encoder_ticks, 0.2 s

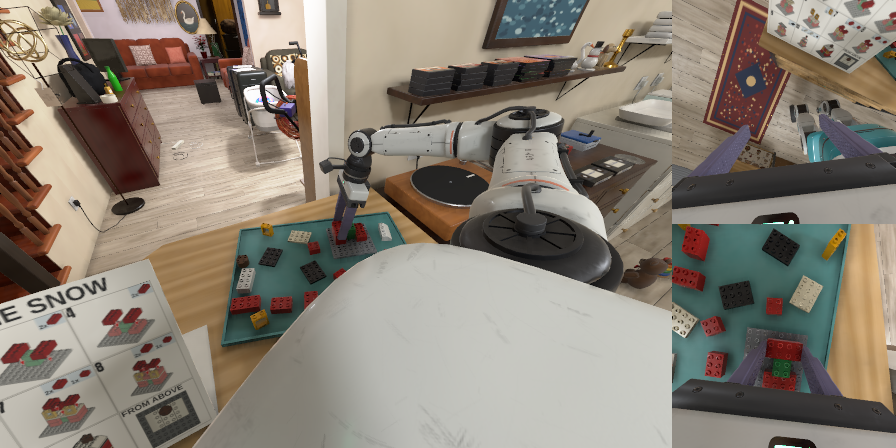R joints 75 95 -90 91 101 -67 -48, 375 -556 56, 16 14 -98, 66 -75 0, 62. L joints -2 128 44 120 -37 99 -129, 269 258 383, 0 0 -100, 0 -100 0, 128. Torso joints 375. Base. Head -60 40. Camera 112 -74 533, 38 -66 -65, -87 -50 0
2907,3127,1029,3081,3194,1283,1499,62,2021,3501,2554,3408,1628,3173,575,128,375,0,0,2048,1363,2505

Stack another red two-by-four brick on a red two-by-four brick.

2903,3125,1026,3080,3194,1289,1498,52,2021,3501,2554,3408,1628,3173,575,128,375,0,0,2048,1364,2505
